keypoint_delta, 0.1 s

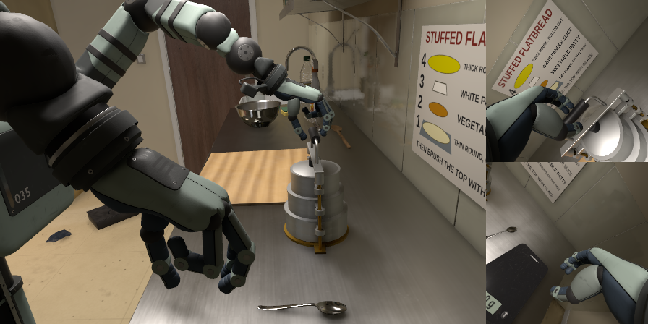R -53 185 239, 0 100 0, 100 0 -9, 34, tips 12 16 105, 20 62 105, 6 63 105, -8 34 55. L 123 195 669, 18 98 -2, -98 18 10, 26, tips 13 -20 104, 20 -59 105, 5 -59 105, -8 -34 56. Base. Camera 418, -3 35 94, 100 9 0

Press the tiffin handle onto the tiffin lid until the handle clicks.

R500500500505500499496500500t500500500i500501500m500500500r500500500 L499497500495500500504499499t500499500i500500500m500500500r500500500 B500500500
